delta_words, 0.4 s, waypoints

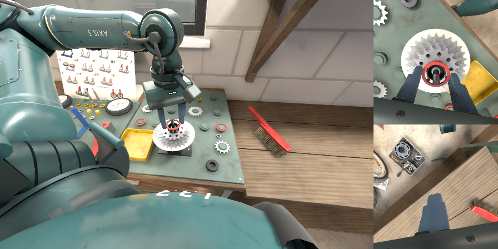R 406 197 49, 0 100 0, -84 0 55, 0. L -41 249 261, 0 100 0, -92 0 -39, 43. Base. Head 33 45. Camera 391, 0 71 71, 100 0 0

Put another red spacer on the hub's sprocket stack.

R right 0 L down 5 tipaway 0 close 12 B500500500 E499500
